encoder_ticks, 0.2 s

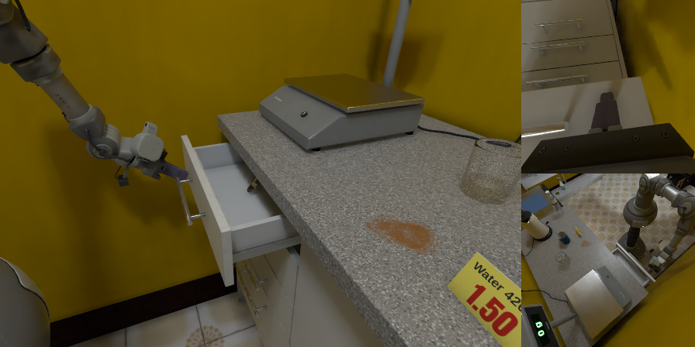R joints -35 77 -16 87 86 -31 -19, 628 86 773, 61 -48 -63, 61 79 0, 0. Torso joints 183. Camera 48 -405 1199, 80 33 -50, 39 -92 1
1653,2928,1861,3034,3028,1692,1828,0,183

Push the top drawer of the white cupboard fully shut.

1726,2957,1861,2938,3083,1695,1730,0,183
